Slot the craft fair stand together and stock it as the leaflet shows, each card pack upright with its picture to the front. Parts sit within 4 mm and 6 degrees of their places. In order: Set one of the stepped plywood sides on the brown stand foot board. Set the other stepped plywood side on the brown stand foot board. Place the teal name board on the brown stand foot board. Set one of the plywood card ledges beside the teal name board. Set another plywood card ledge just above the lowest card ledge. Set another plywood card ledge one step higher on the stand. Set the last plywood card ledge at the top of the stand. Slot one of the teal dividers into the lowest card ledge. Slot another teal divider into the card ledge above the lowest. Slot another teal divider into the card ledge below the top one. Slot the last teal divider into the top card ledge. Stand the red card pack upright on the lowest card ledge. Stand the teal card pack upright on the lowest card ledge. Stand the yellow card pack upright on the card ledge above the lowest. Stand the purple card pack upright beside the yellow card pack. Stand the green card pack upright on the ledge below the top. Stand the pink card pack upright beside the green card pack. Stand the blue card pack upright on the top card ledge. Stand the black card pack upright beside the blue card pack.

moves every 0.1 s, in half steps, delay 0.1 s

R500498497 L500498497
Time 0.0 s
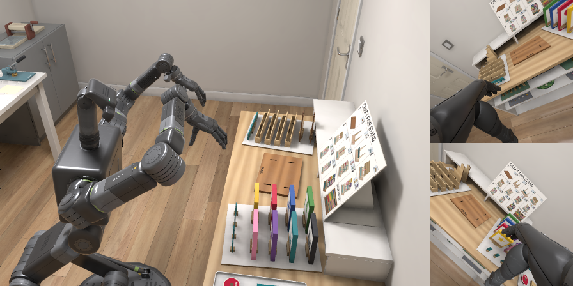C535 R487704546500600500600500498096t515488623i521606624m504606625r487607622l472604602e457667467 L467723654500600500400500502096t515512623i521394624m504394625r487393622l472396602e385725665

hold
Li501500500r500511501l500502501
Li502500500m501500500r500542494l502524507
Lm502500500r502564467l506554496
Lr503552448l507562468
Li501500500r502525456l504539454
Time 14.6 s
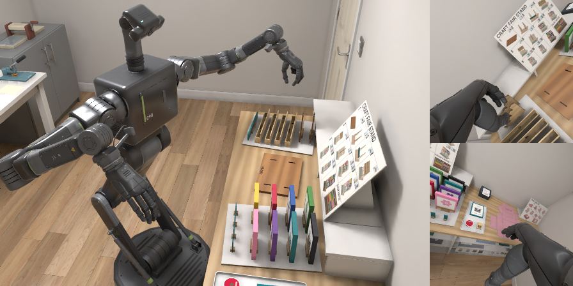C535 R440690451500600500582500443096t515488623i521606624m504606625r487607622l472604602e350676476 L582699652499600500412499547020t515471624i524436625m506436625r490460567l478461560e507693698

L568608516501484498500e500518493
L564600515500484497500
L559596514500486497500
L553594512500488497500
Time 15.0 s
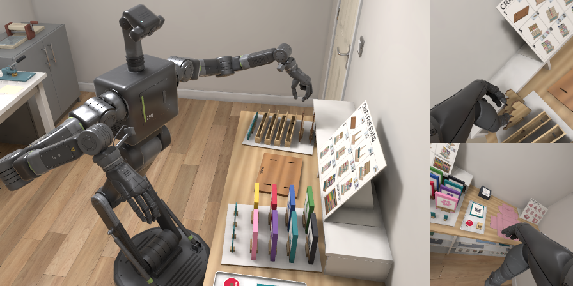C535 R440690451500600500582500443096t515488623i521606624m504606625r487607622l472604602e350676476 L595721656499600500407499537020t515471624i524436625m506436625r490460567l478461560e507698697

L535584506
L519568502
L506540499500498500500
hold
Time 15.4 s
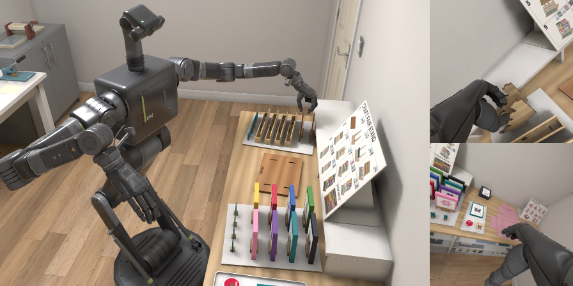C535 R440690451500600500582500443096t515488623i521606624m504606625r487607622l472604602e350676476 L603738658500600500405500532020t515471624i524436625m506436625r490460567l478461560e509703693

hold
hold
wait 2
L503498500
hold
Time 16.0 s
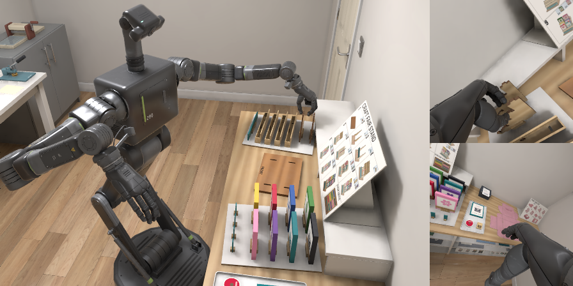C535 R440690451500600500582500443096t515488623i521606624m504606625r487607622l472604602e350676476 L603740658500600500405500532020t515471624i524436625m506436625r490460567l478461560e508704692

hold
hold
L496510502
L492522501500498500500
L492532501
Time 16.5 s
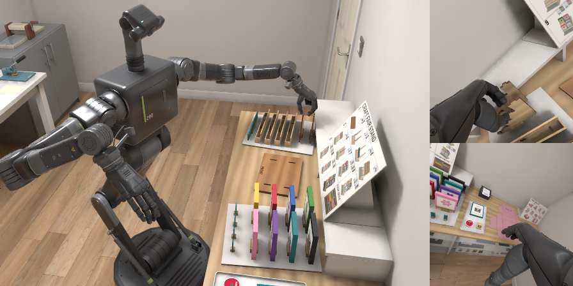C535 R440690451500600500582500443096t515488623i521606624m504606625r487607622l472604602e350676476 L603740658500600500405500532020t515471624i524436625m506436625r490460567l478461560e508704692

L494530501
L497528500
L498526499
L500518500
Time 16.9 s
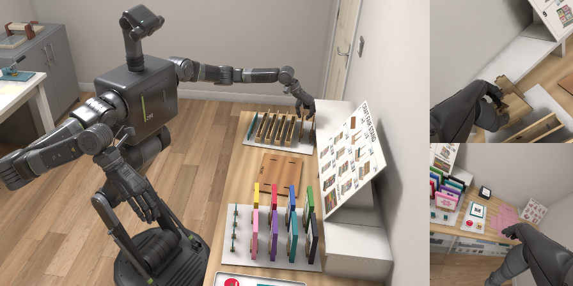C535 R440690451500600500582500443096t515488623i521606624m504606625r487607622l472604602e350676476 L602747659500600500405500531020t515471624i524436625m506436625r490460567l478461560e506707692

hold
hold
Lt500497500i500503500m500503500
Lt500495500i500505500m500505500
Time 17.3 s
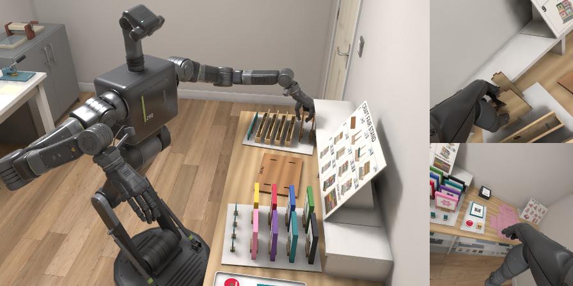C535 R440690451500600500582500443096t515488623i521606624m504606625r487607622l472604602e350676476 L602749659500600500405500531020t515471624i524436625m506436625r490460567l478461560e506708692

Li500505500m500505500
Lt500496500i500505500m500505500
Lt500496500i500505500m500505500
Lt500496500i500506500m500505500
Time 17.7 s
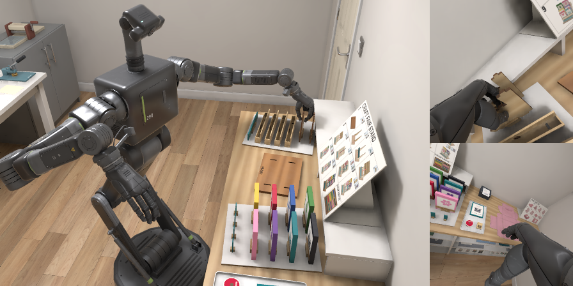C535 R440690451500600500582500443096t515488623i521606624m504606625r487607622l472604602e350676476 L602749659500600500405500531009t515465624i524442626m506442625r490460567l478461560e506708692

Lt500496500i500506500m500505500
Lt500501500m500505500
Lt500495499i499502499m500502499r500500499
Lt501489496i499503497m500503497r500500497l501500498
